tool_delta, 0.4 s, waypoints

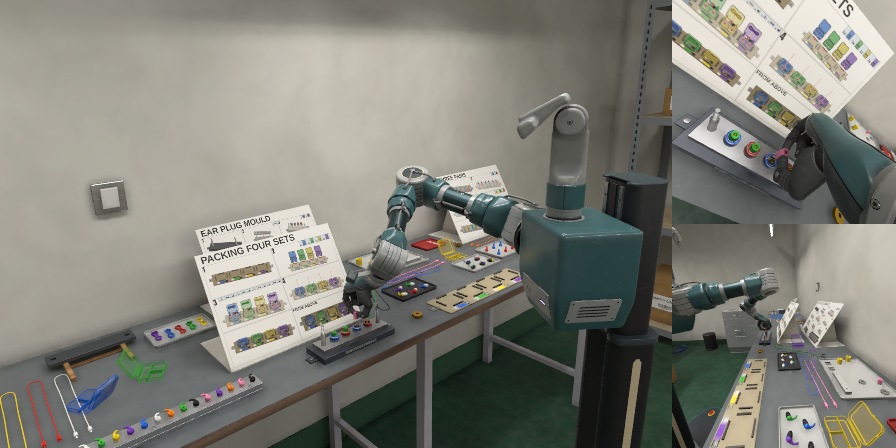R 28 597 1192, -3 100 3, -60 -5 80, 1, tips 18 35 106, 18 59 108, 7 45 64, -11 42 57, -22 41 52. Base. Camera 668, -1 27 96, 100 5 0

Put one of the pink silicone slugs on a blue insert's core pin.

R499499502500500500499t500503499i500498498m500500502r500499502l501500501 B500500500
